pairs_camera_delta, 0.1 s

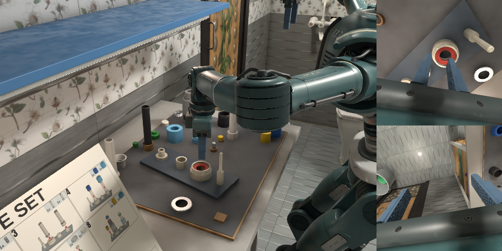R 375 -379 1247, 1 89 46, -45 41 -79, 110. L 39 71 928, 1 89 46, -7 46 -89, 28. Base. Camera 1427, -1 -89 -46

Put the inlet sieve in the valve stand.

R: position x=+0 y=+0 z=+0 | L: position x=+12 y=-18 z=+36 rotation rx=+0.0 ry=-3.6 rz=-1.8 grip=-3 | base forward=+0 left=+0 turn_left=+0.0
